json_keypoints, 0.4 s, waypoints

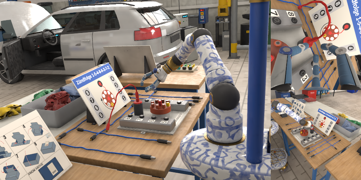R 560 -392 999, 73 32 -60, 58 -75 31, 37, tips 0 -31 146, 21 12 147, -21 12 147. Base. Camera -95 1100 1496, 42 -86 -30, -91 -41 -9
{"arm": {"points": [472.0, -430.9, 1071.2, 543.4, -370.8, 990.6, 576.5, -413.8, 1008.1], "thumb": [0.0, -31.1, 146.2], "index": [21.2, 11.9, 146.6], "middle": [-20.8, 12.3, 146.8]}, "base": [0.0, 0.0, 0.000]}

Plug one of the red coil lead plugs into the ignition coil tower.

{"arm": {"points": [489.7, -394.8, 1125.5, 535.4, -380.0, 1012.4, 576.3, -402.2, 1038.6], "thumb": [0.0, -25.0, 146.3], "index": [21.3, 12.1, 146.6], "middle": [-20.9, 12.6, 146.9]}, "base": [0.1, -0.1, 0.000]}
